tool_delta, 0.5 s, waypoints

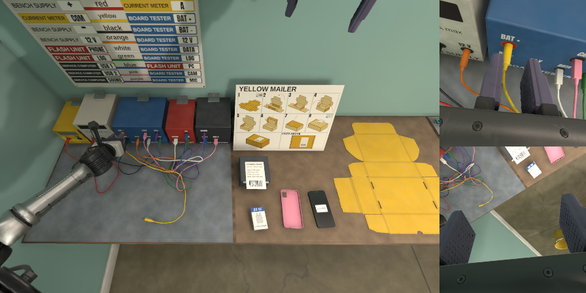R 172 181 355, 0 100 0, 90 0 -43, 94. L -415 692 416, -5 54 84, 100 0 5, 22. Base. Camera 824, 0 88 48, 100 0 0

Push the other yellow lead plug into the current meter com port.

R500501500500500500500 L407570360557501464518 B500500500
